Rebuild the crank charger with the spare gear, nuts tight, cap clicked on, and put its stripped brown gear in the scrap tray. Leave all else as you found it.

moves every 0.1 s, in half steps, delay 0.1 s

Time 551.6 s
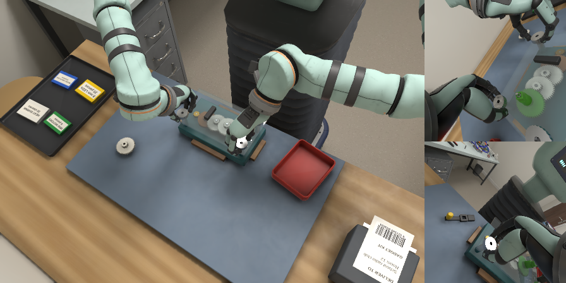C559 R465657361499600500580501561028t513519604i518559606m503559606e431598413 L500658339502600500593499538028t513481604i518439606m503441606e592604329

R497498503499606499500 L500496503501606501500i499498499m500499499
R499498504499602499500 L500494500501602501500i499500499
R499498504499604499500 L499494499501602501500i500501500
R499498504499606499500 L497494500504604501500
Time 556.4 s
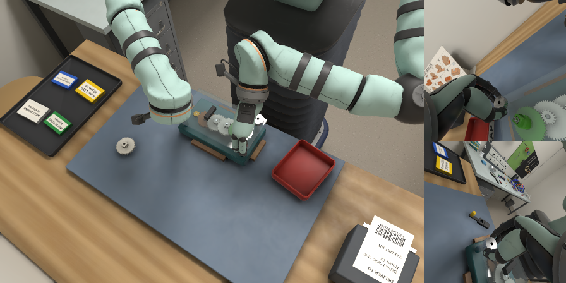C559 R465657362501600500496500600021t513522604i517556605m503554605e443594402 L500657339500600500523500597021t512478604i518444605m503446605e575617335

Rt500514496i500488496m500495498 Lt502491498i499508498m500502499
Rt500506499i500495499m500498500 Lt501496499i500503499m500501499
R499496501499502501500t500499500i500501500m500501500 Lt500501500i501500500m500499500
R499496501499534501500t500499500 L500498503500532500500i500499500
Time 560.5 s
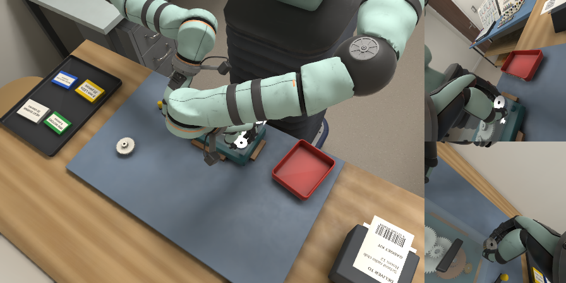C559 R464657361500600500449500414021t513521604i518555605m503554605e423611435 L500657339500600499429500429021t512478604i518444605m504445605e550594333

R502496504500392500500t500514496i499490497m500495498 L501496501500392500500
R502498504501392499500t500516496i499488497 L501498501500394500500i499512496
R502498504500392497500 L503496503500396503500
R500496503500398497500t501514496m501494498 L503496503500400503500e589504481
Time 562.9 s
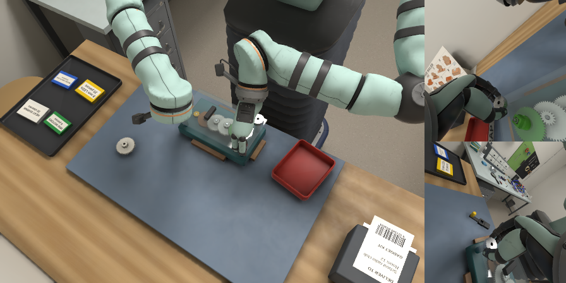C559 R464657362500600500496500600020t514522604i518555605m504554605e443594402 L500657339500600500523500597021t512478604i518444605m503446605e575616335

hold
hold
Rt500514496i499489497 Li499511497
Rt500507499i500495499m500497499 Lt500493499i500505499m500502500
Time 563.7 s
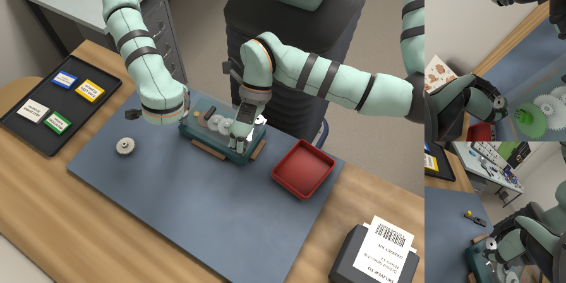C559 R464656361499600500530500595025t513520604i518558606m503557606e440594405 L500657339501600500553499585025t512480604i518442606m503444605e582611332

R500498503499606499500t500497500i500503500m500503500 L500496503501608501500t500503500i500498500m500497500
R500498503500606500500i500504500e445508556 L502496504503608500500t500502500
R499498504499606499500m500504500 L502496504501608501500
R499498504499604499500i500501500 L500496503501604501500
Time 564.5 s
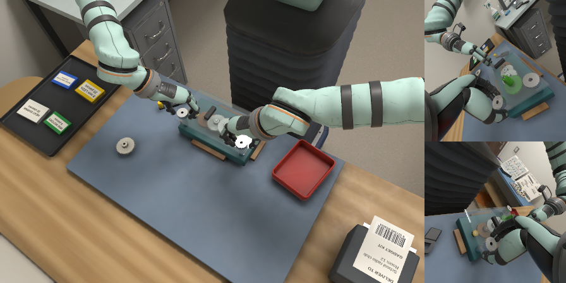C559 R464657361498600501591502459031t513517604i518561606m503561605e417595432 L500657339501600499578498438030t512482604i518440606m503441605e587592325

R502498504497602500500 L499496504504602501500
R503498506499598499500 L500496503503600500500i500499500
R506498505499592499500e494524533 L500496503500596500500m500499500
R504496504499594499500e507558525 L500496503499596499500
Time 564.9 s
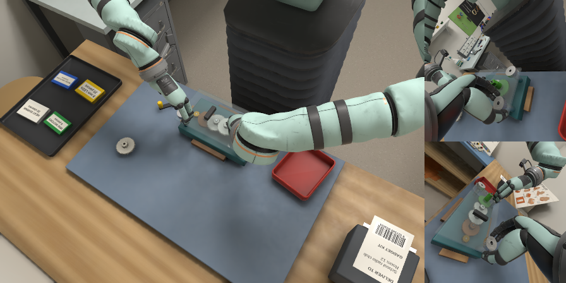C559 R464657362500600502540502408031t513517604i518561606m503561605e414593440 L500657339499600500515500401031t512482604i518439606m503439605e572596327

R503496503497602500500 L500496503499602499500
R503496500496606502500 L500496503499606499500
R501496499497606503500 L501498501500606497500
R503496500500608503500 L501498501499608499500
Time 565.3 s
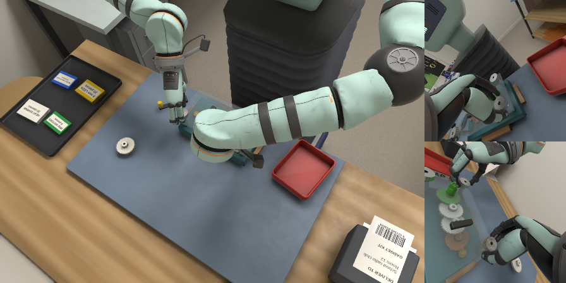C559 R464657362501600501461502408031t513517604i518561606m503561605e419606438 L500657339499600501439500421031t512482604i518439606m503439605e554594332

R504496501500608503500 L501496501499608499500
R504496501499590504500 L501496501499590499500
R504496501497548506500 L501496501499548499500
hold
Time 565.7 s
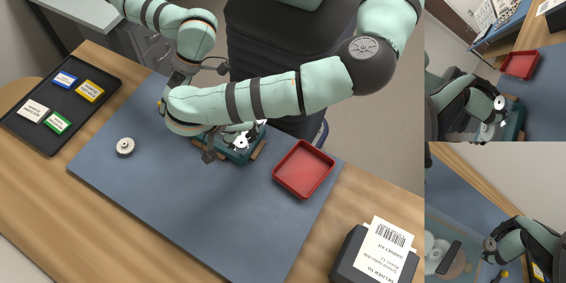C559 R464656362501600499421500439031t513517604i518561606m503561605e429615428 L500657339500600501408500461031t512482604i518439606m503439605e546593335

L501496501499502499500
hold
hold
Rt500505500i499494499m500496500 L501498501t500496501i500506500m500505500
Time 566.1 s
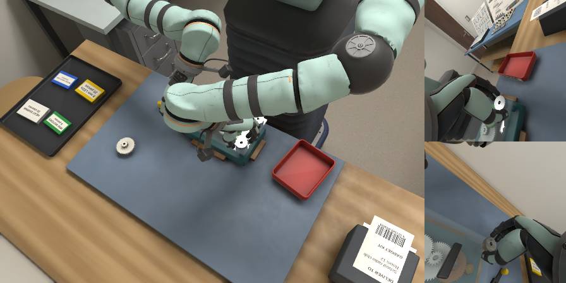C559 R464657362500600499420499440031t513517604i518561606m503561605e429615428 L500657339501600500408501462031t512482604i518439606m503439605e545593335

L503498500
Ri500494500m500496500 Lt500495500i500506500m500505500
Rt500499500i500501500m500496500 Li500502500m500505500
Rt500499500i500501500m500496500 Lt501499500m500505500
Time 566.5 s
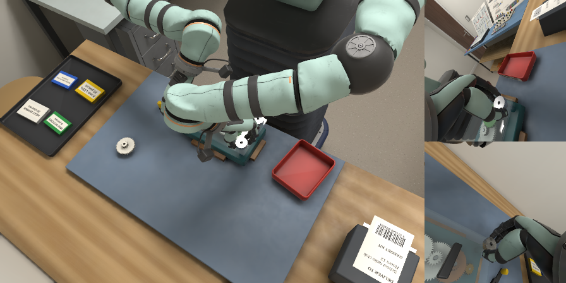C559 R464656362500600499420499439025t513520605i518558606m503556605e429615428 L500657339501600500408500462023t512480605i518443606m503445606e546593335

R501498501501494499500m500496501 L501498501499494501500m500503500
R501498501501456499500t500503500i500497500m501500500 L501498501499456501500t501492498i500507498m500501499
R501496501500414500500t500508498i500494499m500499499e448458547 L501496501500414500500t501486496i499511497m501503498
R503496503500396500500t501511497i500492498m500498498 L501496501501396501500t502481494i499513496m501505497
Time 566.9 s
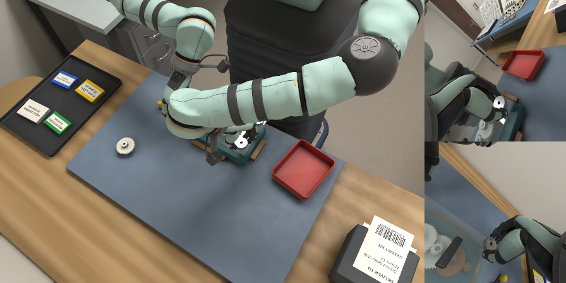C559 R464657362500600501445500417023t513521605i518558606m504555605e423610433 L500657339500600499425500434022t512479605i518444606m503445606e549593334

R503496503499392499500t501511497i500492498 L501498501501392501500t502483495
R503496503500392497500t500511497i500491497m500497499 L503496500501392501500i499513496m500506498
R503496503500394497500t500513497i499490497m500496499 L504496501500394500500e583506476
R503496503500398497500t500513497i499488497 L503496503500398500500
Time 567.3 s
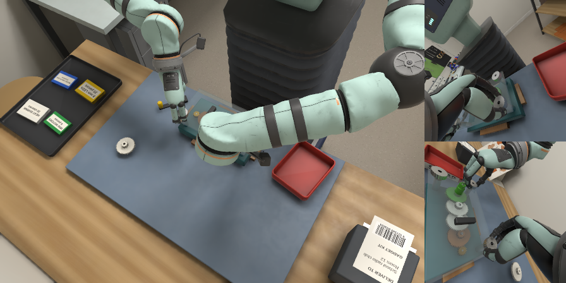C559 R464657362499600501533501406021t512523604i518557605m503556605e415598442 L500657339501600499507499400021t511478604i518444606m503445605e565595328

R500494503500400497500i499489497m501495498 L501496501500400503500
R499494501499402499500t502513496 L503496500500400503500
R500496500499402499500 L503496500500398503500
R501494501501400499500 L503498500499398501500
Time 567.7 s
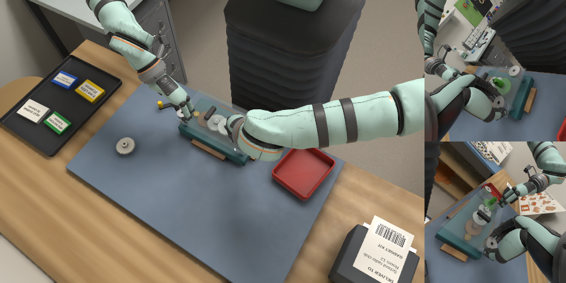C559 R464657362498600500584501446021t514523604i518557605m503555605e415593436 L500657339501600499568499426021t511478604i518444606m503445605e583595326

R501494501501398499500 L503498500499398501500
R501496501501400499500 L504498501500400503500
R503494503501404499500 L504498504500404503500e530514506
R503494503500404500500 L504498504501406501500
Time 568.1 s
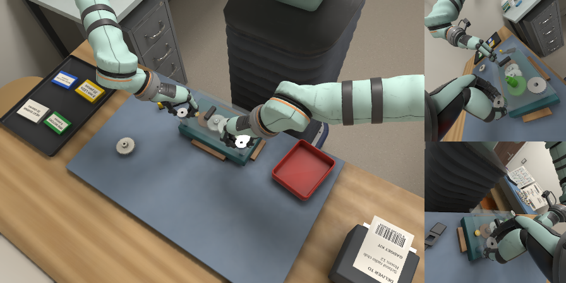C559 R464657362501600500598499519021t513523604i518557605m503556605e423596423 L500657339502600500600498493021t511478604i518444606m503445605e592592326

R503494503500400503500 L503498503500398503500
R503494503500396503500 L503496503497394503500
R503494503500394503500 L503496503497392500500
R502494504500394503500 L502498504497392500500
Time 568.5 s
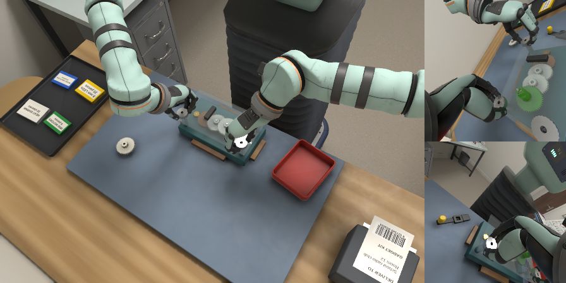C559 R464657361501600500555500584021t514523604i518557605m504555605e436595408 L500657339501600501575499566021t512478604i518444606m503445605e588604329

R500496503500394503500 L500496503497392500500
R500494503500410503500 L500496503497410500500
R500494503500452503500 L500496503496452499500
Rt499510498i500492498m500498500
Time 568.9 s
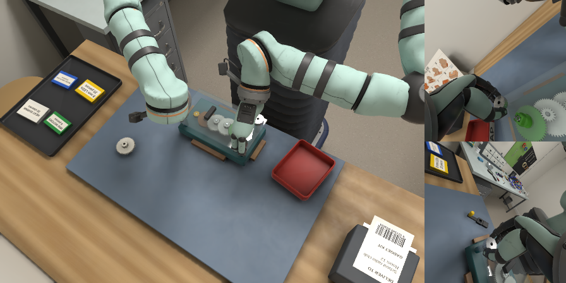C559 R464657361501600500496500600021t514522604i518556605m504555605e442594402 L500657339500600500522500597021t512478604i518444606m503446605e575614333

Rt499509498i500493498 Lt502488497i500511497m500504498
Li500510497
Ri499493498m500497499 L500496503500500500500
hold
hold
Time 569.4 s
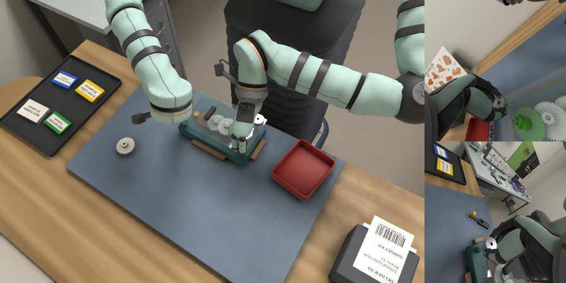C559 R464657361500600500496500600021t513522604i518557605m503555605e442594402 L500657339500600500522500597021t512478604i518444606m503446605e574614334

hold
Rt500506499i500495499m500498499 Lt501493499i499506499m500502500
R500496503500508500500t500501500i500499500m500499500 L500496503500508500500t500499500i500501500m500501500
R500496503500546500500t500499500i500501500m500501500 L502496504500546500500t500501500i500499500m500499500
R500496503499586501500t500499500i500502500m500502500 L502496504500586500500t500501500i500499500m500498500
R503496503500602500500t501498500i500502500m500503500 L502498504500604500500t500502500i500498500m500498500e574448476
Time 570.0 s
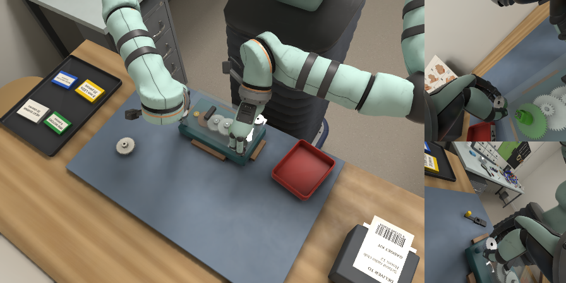C559 R464656362499600500530500595025t512520604i518558605m503557605e439594405 L500657339501600500554500584024t512480605i518442606m503444605e582610331

R500496503499606499500t501498500i500503500m500503500 L500496503501606501500t500503500i500498500m500497500
R499498504499608499500t501497500e442506556 L499496504503608500500i500497499m500496499
R499498504499606499500t500498500m500503500 L500498506503608500500i500497499
R497498503499604499500 L501496501501604501500m500498500
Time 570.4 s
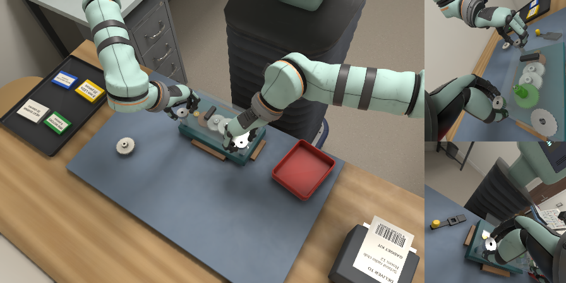C559 R465656362499600500590501544030t513518604i518561605m503560605e427595417 L500657340502600500598498518030t512482605i518439605m503440605e592597327

R500498503499600499500 L501494499501598501500i500499500
R500496503499598499500 L500494497501596501500
R500498503499600499500 L499496499503600500500m501500500
R500498503499602499500 L499496501504602501500
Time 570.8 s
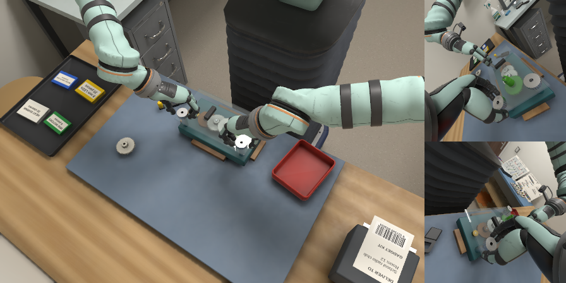C559 R464657362498600501591502459031t513518604i518561605m503561605e417594432 L500657339501600498578498438031t512483605i518438605m503439605e587591325

R500498503499602499500 L499496504504602501500
R503498506499598499500 L500496506503600500500
R506496505497594497500e492516529 L502496504501596499500
R507496504497594500500e505554524 L500496503499596499500
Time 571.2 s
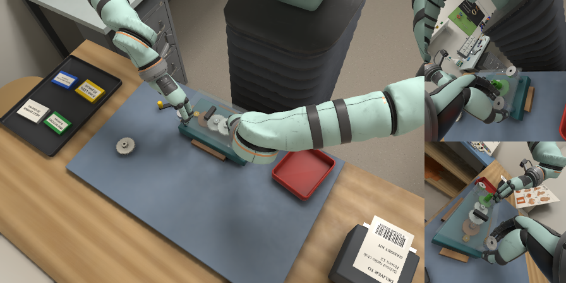C559 R464657362500600502540502408031t513517604i518561605m503561605e414592440 L500657339500600500514500401031t512483605i518438605m504439605e572595327

R504496501497602500500 L500496503499602499500
R503494500496606502500 L501496501500606497500
R503496500497608503500 L501498501500606497500
R503496500499608501500 L501498501499606499500
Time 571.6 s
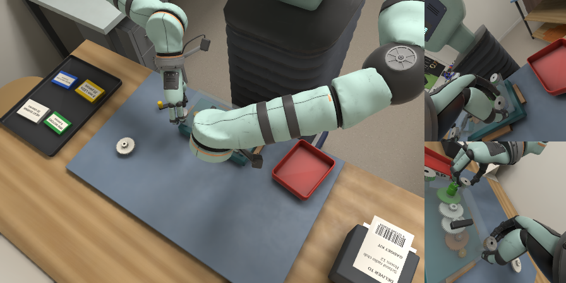C559 R464657362501600501461501408031t513518604i518561605m503561605e419605438 L499657339500600500439500421031t512483605i518438605m504439605e553594332

R503496500499608501500e554548436 L501496501499608499500
R503496500499590504500 L501496501499592499500
R506494500499546504500 L501496501499548499500
R506494500499514504500
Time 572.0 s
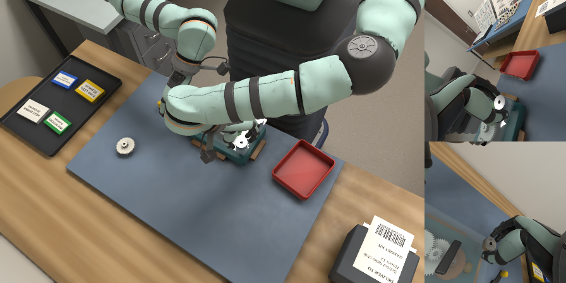C559 R464656362501600500421500439031t513518604i518561605m503561605e428613428 L499656339500600500408500462031t512483605i518438605m504439605e545593335

R501498501500502503500
R501498501
hold
hold
hold
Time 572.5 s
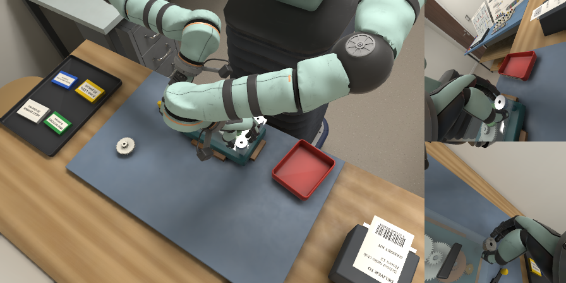C559 R464656362500600500421500439031t513518604i518561605m503561605e428613427 L499656339500600500408500462031t512483605i518438605m504439605e545593335

L504498501
hold
L503498500
L503498500
hold
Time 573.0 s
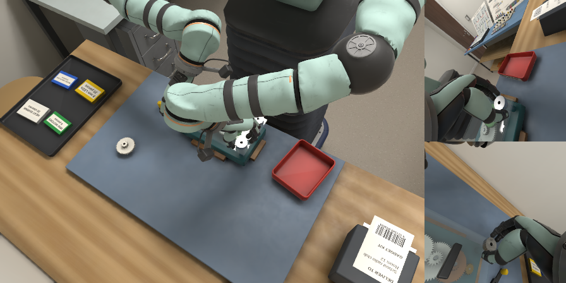C559 R464656362500600500421500439031t513518604i518561605m503561605e428613427 L500657339500600500408500462031t512483605i518438605m504439605e546593335

hold
Rt500502500i500498500m500498500 Lt501498500i500501500m500502500
R501496501500502500500t500505500i500495500m500495500 L503496500500502500500t501494500i500505500m500505500
Ri500495500m500495500
Rt500505500i500494500m500495500 Lt500495500i500505500m500505500
Rt500499500m500494500 L501498501t500500499i500505500m500505500
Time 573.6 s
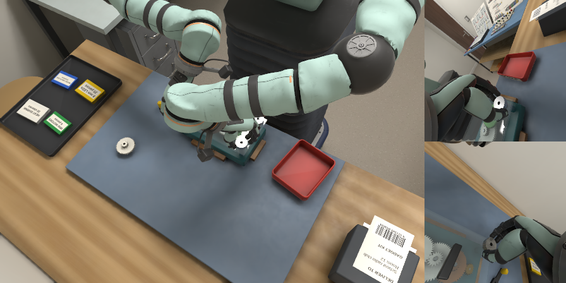C559 R464656362500600500420500440024t513520605i518557606m503557605e428613427 L500657339500600500407500462025t513480605i518442605m504443605e546593335

R503498503500492500500i500499500 L501498501500492500500i500505500m499500500
R503498503500454500500t500504499i499496499m500499499 L501498501500454500500t500494499i499502499m500501499
R503498503501414499500t500512498i499492498m501498499 L501498501499414501500t501487497i499505498m500503498
R503498503500396500500t501517496i499488497m501495498e445452558 L500496503499398501500t502482496i499508497m500506498
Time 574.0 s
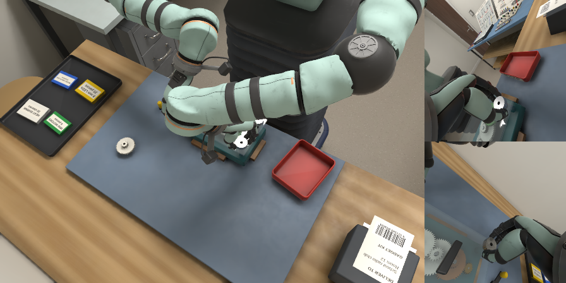C559 R464656362500600501437500423023t513520605i518557606m503555606e423610433 L500657339500600500419500441023t512479604i518444605m503444605e549593333

R503496503499392499500t501517495i500487496m501494497 L503496503501394501500t501488497i499507498m500505498
R502496504500392497500t501517495i500486496m500493497 L503496503501394501500i499508498
R502498504500392497500 L503496503501396501500t500488497e581506477
R502496504500398497500 L501496501500400503500t500487497i499509498
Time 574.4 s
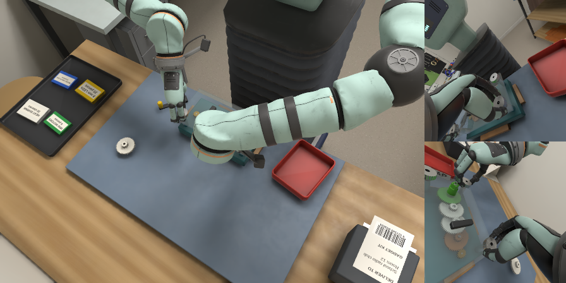C559 R464657362499600501513501401021t513523604i518556606m503555605e414597441 L500657339501600499488500401021t513478604i518444605m503445605e565595328

R502496504499404499500 L501498501499406501500t501484496i499510497m501505498
R499496501499406499500 L501498501500406503500i499511497m501506498
R499496501501402499500 L501498501500402503500
R500496503500398497500 L501498501500400500500
